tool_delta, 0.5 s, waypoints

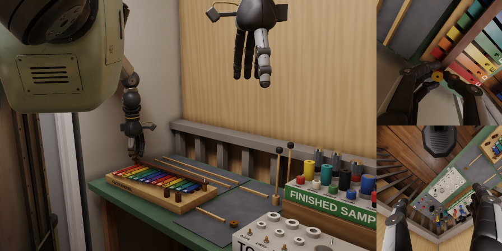R 131 65 678, 0 100 0, -4 0 100, 126, tips 0 -75 145, 23 74 147, 0 74 147, -23 74 147. L -234 447 1360, 1 100 0, -17 0 -99, 17, tips 0 15 143, 23 -6 143, 0 -20 147, -23 -5 143. Base. Camera 531, -1 24 97, 100 3 0

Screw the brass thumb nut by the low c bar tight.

R500501500 L500499500500500624486t500490496i500498501m500513496r500498501 B500500500
